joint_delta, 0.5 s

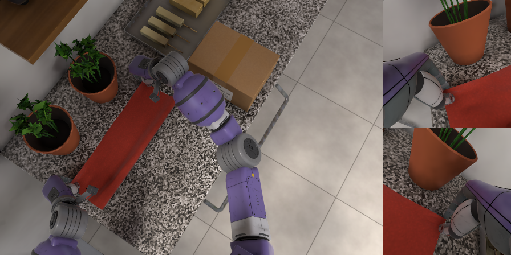R joints 96 55 -27 61 60 -76 -11, 635 -507 25, 4 -3 -100, 100 0 4, 5, tips 15 33 125, 16 61 125, 6 44 72, -10 40 66. L joints 123 6 -84 79 53 -73 82, 623 -132 25, 4 -24 -97, -100 -1 -4, 0, tips 15 -38 124, 16 -56 125, 6 -44 74, -10 -40 66. Torso joints 313. Camera 264 -212 1023, 15 -24 -96, -84 -54 0

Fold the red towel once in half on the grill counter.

R494490506488497535491512t500492500i500509500m500499502r500500500 L502496483487481521510517t499514501i499487501m500500500r500500501
